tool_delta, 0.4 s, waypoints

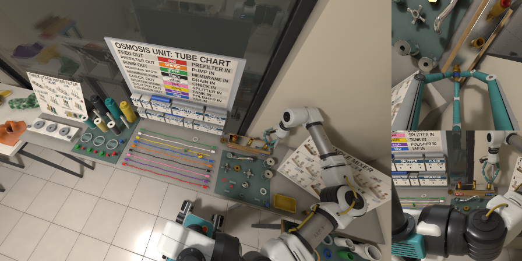R 445 875 426, 1 100 2, 23 -2 97, 21, tips 0 -17 200, 15 8 199, -15 8 199. Base. Camera 971, 0 86 51, 100 1 0

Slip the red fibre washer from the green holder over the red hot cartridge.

R503496470500500509499t500500500i500500500m499501500 B500500500
